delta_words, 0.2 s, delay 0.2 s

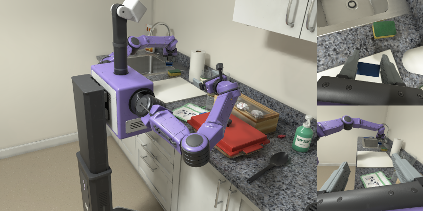R 231 481 1271, -34 7 94, 89 -29 35, 94. L 97 660 2068, -1 82 57, 100 0 1, 47. Base. Camera 823, 1 45 89, 100 -3 0

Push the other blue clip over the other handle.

R right 0 L up 71 tipaway 0 close 10 B500500500
